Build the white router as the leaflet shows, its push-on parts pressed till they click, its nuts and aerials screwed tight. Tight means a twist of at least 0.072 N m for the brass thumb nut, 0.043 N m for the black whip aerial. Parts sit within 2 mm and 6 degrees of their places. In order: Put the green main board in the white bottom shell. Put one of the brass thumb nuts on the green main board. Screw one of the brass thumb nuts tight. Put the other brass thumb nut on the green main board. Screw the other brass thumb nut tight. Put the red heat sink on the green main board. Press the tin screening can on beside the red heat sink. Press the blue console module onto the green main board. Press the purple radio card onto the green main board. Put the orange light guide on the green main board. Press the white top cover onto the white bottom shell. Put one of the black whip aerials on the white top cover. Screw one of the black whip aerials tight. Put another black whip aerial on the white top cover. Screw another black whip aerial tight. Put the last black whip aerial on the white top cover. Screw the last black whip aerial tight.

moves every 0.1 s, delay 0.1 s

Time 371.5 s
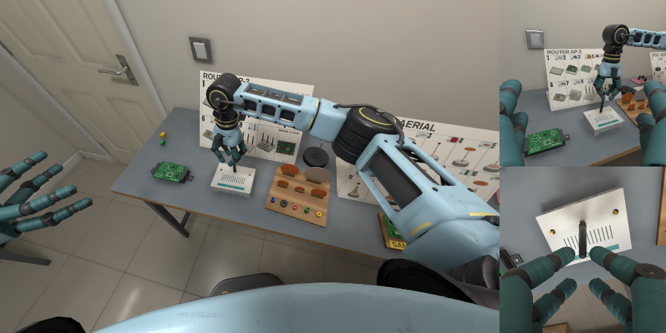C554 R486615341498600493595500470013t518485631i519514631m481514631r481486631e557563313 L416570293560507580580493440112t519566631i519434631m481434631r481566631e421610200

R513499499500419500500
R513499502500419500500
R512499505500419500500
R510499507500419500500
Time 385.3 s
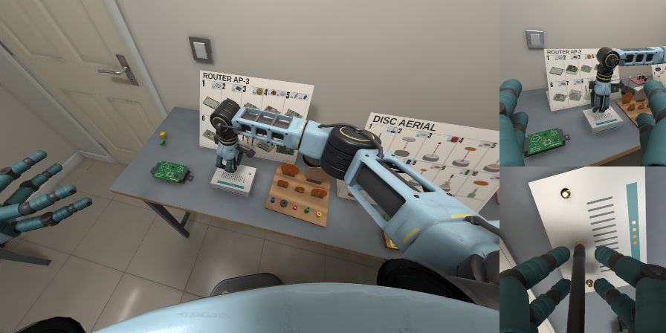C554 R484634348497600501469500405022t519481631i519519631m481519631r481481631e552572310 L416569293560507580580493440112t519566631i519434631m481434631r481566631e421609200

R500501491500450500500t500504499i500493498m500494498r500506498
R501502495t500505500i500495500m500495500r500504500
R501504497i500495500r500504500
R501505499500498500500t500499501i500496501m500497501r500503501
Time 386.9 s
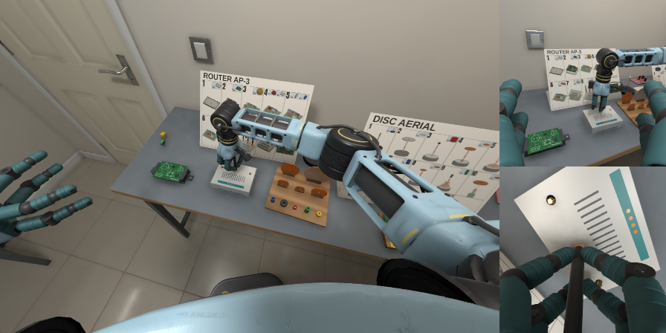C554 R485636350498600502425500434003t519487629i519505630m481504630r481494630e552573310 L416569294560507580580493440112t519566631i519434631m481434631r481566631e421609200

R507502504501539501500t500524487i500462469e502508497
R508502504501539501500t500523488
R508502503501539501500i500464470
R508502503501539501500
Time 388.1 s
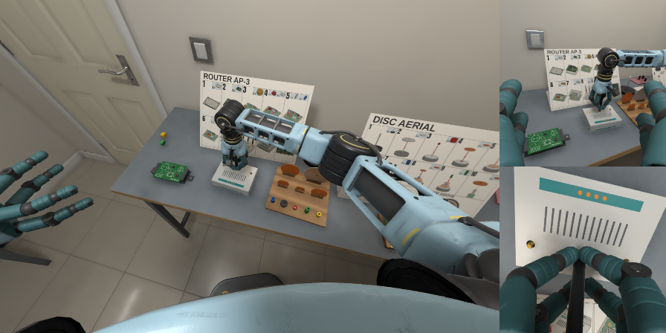C554 R489636351501600502401501513000t518490632i519504631m481507632r481493632e553577309 L416570294560507580580493440112t519566631i519434631m481434631r481566631e422610200

Rt500508496i500487494m500485493r500514494
Rt500518489i500472481m500471481r500528482
Rt500527482i500463469m500460467r500540468
R501500499500500500500t500527482i500463468m500460467r500540467
Rm500461467
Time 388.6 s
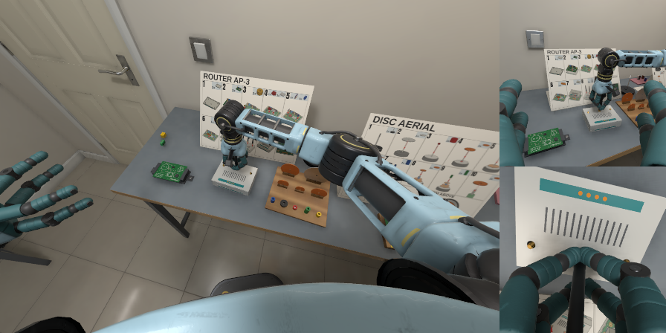C554 R489636351501600502401501513000t519493630i519502631m481505631r481495631e553577309 L416570293560507580580493440112t519566631i519434631m481434631r481566631e422610200

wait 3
Ri500465469m500462468r500538468
Rt500516490i500476482m500473481r500526481
Rt500499498i500500496m500497495r500503495
Rt500488501i500516501m500514500r500486500
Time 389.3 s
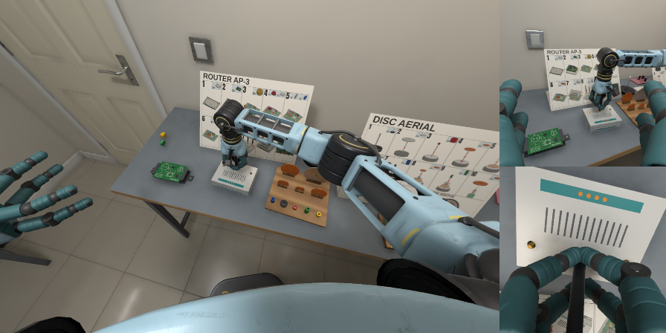C554 R489636351502600502401501513000t519492630i519503630m481505631r481495631e552576309 L416570293560507580580493440112t519566631i519434631m481434631r481566631e421610200

Rt500488501i500517501m500515500r500485500
R502500499
Rr500493501
hold
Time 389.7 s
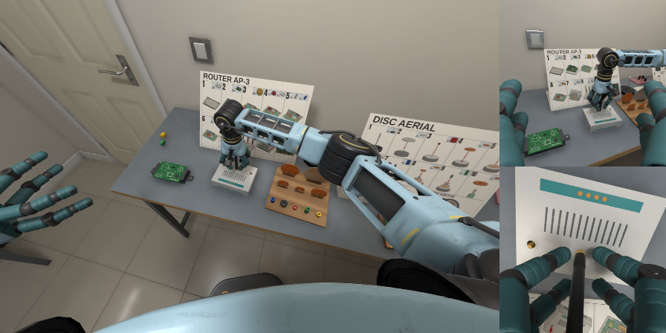C554 R489636351502600502401501513022t519481631i519519631m481519631r481481631e553576309 L416570293560507580580493440112t519566631i519434631m481434631r481566631e422610199

hold
R502497499
R501496501501495501500i500499500m500499500r500502500
R500496506501478502500t500504499i500493498m500493498r500508498
R499498509502459503500t500501500i500499500m500499500r500502500
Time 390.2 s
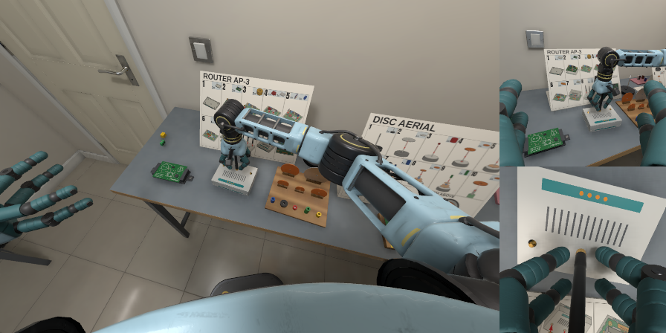C554 R489635352501600503400501507021t519481631i519519631m481519631r481482631e553576309 L416570293560507580580493440112t519566631i519434631m481434631r481566631e421610199

R496499508501444502500t500505498i500492497m500491497r500508497
R494499503501437502500t500499501i500501501m500501501r500499501
R493499497501434501500t500499501i500502501r500497501
R494499494501437501500
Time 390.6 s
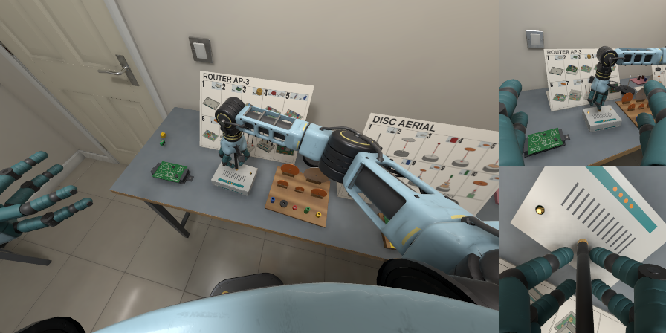C554 R487635353497600502415499448017t519482631i519516630m481516630r481485631e552574310 L416570293560507580580493440112t519566631i519434631m481434631r481566631e421610199

R496499495500454500500
R498499497500474500500
Rm500501500
hold
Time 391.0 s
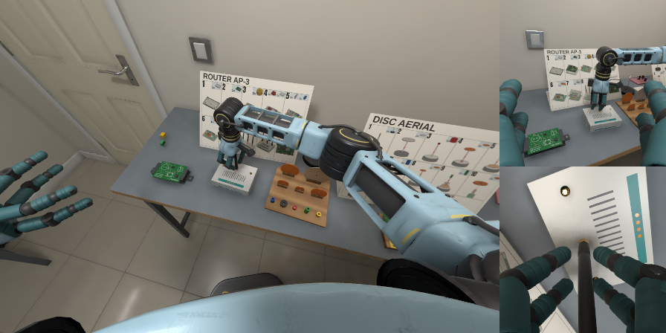C554 R485635352496600501441499419020t519482631i519518631m481517631r481482631e552573310 L416570293560507580580493440112t519566631i519434631m481434631r481566631e421610199

hold
hold
R501501498
R501502498501499499500t500505500i500495500m500495500r500505500
R501504498
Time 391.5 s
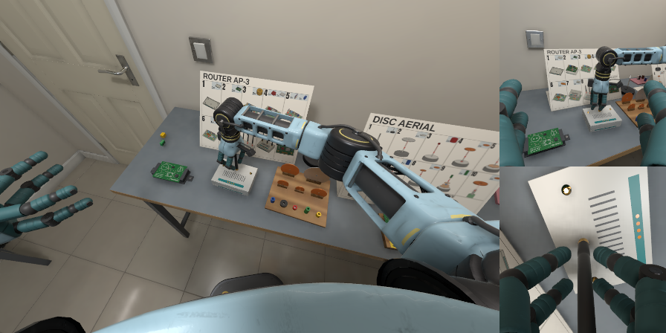C554 R485635352496600501442499418019t519482631i519517631m481517631r481483631e552573310 L416570293560507580580493440112t519566631i519434631m481434631r481566631e421610199

R501505499t500505500m500495500r500506500
R501504499500500500500t500505500i500495500m500495500r500506500
Rt500505500i500495500m500495500r500505500
Rt500505500i500501500m500495500r500506500
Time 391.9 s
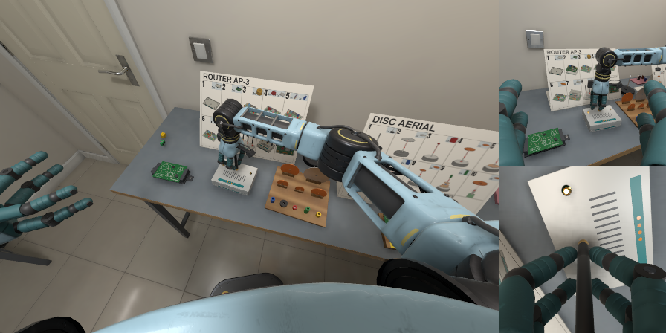C554 R485636352497600502443500418008t519488632i519513631m481511631r481489631e551573310 L416570293560507580580493440112t519566631i519434631m481434631r481566631e421610200

Rt500500499i500501500m500495500r500506500
Rt500500499m500495500
Rt500505498i500494498m500496498r500504498
Rt500512496i500485494m500488494r500512493
Rt500517493i500477489m500480488r500520488
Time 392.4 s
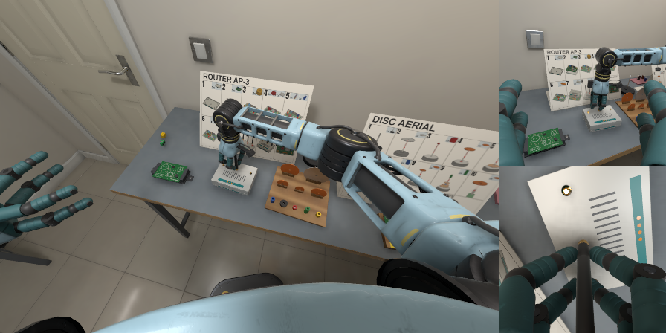C554 R485636352497600502443500418006t519490631i519512631m481506631r481495630e551573310 L416570294560507580580493440112t519566631i519434631m481434631r481566631e421610200

Rt500517491i500476487m500479487r500522486
R501503499500502500500r500521487
R502503500500511500500t500516492
R503503501500522501500
R504503502500531501500
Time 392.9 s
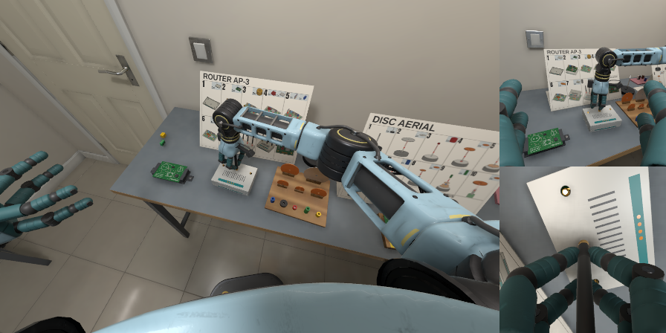C554 R486636353497600502436500423005t518491631i519512631m481506630r481495630e551574310 L416570294560507580580493440112t519566631i519434631m481434631r481566631e421610200

R505503503500535501500
R505503502500537500500
R505503502501537500500
R506503502501537500500
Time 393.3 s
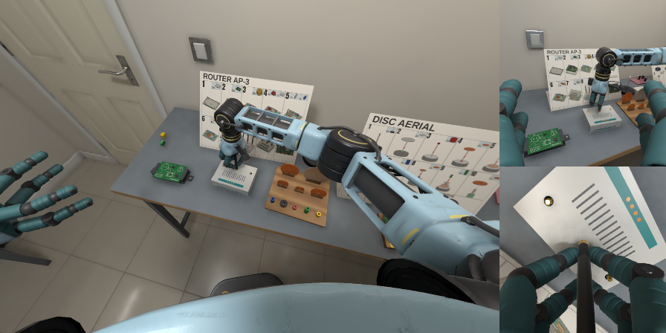C554 R487636354498600502413500452005t518491631i519512631m481506630r481495630e551574310 L416570294560507580580493440112t519566631i519434631m481434631r481566631e421610200

R506503501501536500500
R505503501501527501500
hold
hold
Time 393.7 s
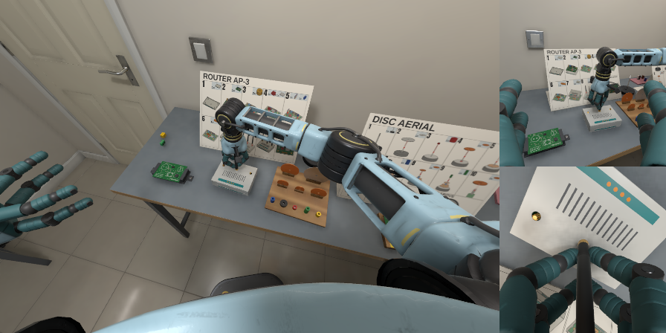C554 R488636354499600504402500480005t517491631i519511631m481506630r481495630e552575310 L416570294560507580580493440112t519566631i519434631m481434631r481566631e421610200

R502503499500503500500
hold
hold
R501503498i499477488
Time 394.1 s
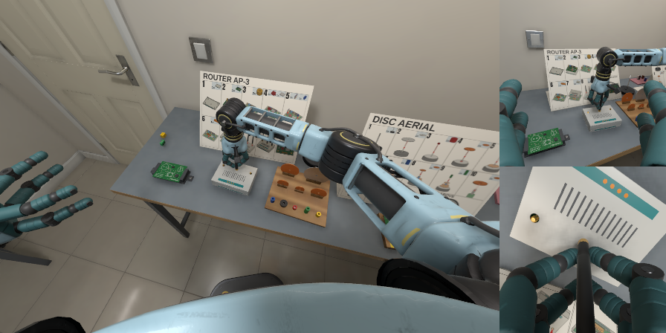C554 R488636354499600504402499482004t517491631i519511631m481506630r481495630e552575310 L416570293560507580580493440112t519566631i519434631m481434631r481566631e421610200

Ri499477488
R501502498i498477488
R501500498i498477488
R501500496i498477488
R501500494i498477488
R500500492t502516492i498477488
R501500491i498477488
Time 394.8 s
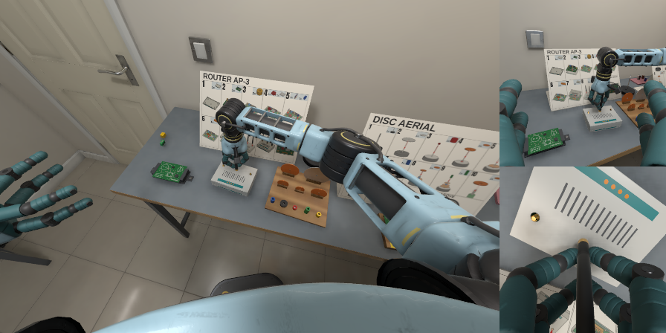C554 R488636353499600504402500482005t517491631i519511631m481506630r481495630e553575309 L416570293560507580580493440112t519566631i519434631m481434631r481566631e421610199

R500500491i498477488
R500501491i497477488
R500501491i497477488
R500500492i497477488
